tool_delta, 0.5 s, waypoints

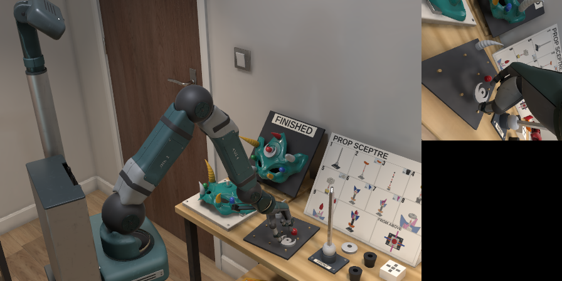R 174 1078 1426, 26 94 -21, 62 0 78, 32, tips 15 14 124, 15 79 125, 7 44 74. Base. Camera 1906, -3 46 89, 100 6 0

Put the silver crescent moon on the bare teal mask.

R503499525501500502493t500505500i500495500m499500500 B500500500
